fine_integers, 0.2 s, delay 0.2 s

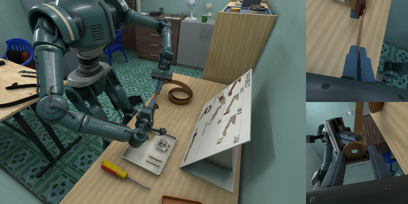R 435 -130 91, -8 100 -1, -1 -1 -100, 39. L 415 -24 95, 3 -76 -65, -100 -5 1, 3. Base. Camera 650 -655 568, -30 72 -63, 92 38 -1
43517,-13016,9065,-15791,-568,742,3864,41465,-2447,9505,17627,-16661,7996,264,0,0,0

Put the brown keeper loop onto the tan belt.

42409,-12605,9096,-15746,1679,-1492,2872,41459,-2445,9509,17637,-16670,7991,0,2,5,0
